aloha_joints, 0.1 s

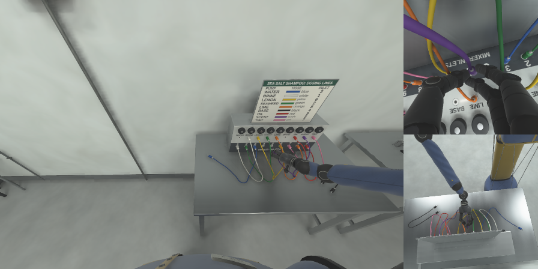R joints 76 77 -124 107 13 -29 19, 754 -569 966, 82 0 -58, 18 95 26, 0, tips 0 -13 175, 15 18 178, -15 -4 174. Torso joints 924. Base. Camera 138 -12 1745, 73 -1 -68, -1 -100 -1
[1.330, 1.346, -2.160, 1.873, 0.233, -0.502, 0.334, 0.00, 0.000, -0.013, 0.175, 0.015, 0.018, 0.178, -0.015, -0.004, 0.174, 0.924, 0.000, 0.000, 0.000]

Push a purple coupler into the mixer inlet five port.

[1.318, 1.305, -2.150, 1.801, 0.224, -0.484, 0.364, 0.00, 0.000, 0.010, 0.163, 0.015, -0.005, 0.169, -0.015, -0.014, 0.168, 0.924, 0.000, 0.000, 0.000]
